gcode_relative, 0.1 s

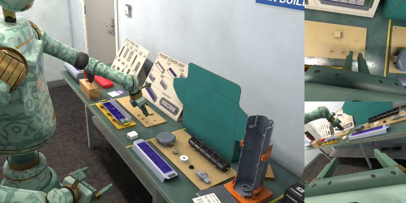R 295 -255 74, 66 71 -25, 68 -71 -20, 110. L 586 213 67, 40 7 -91, 17 -99 -1, 16. Base. Camera 279 -1115 814, 22 87 -44, 97 -24 2

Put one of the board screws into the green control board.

T2 G91 G1 X2.4 Y-1.0 Z-6.9 A-0.1 B-0.2 C-1.6 S16.1
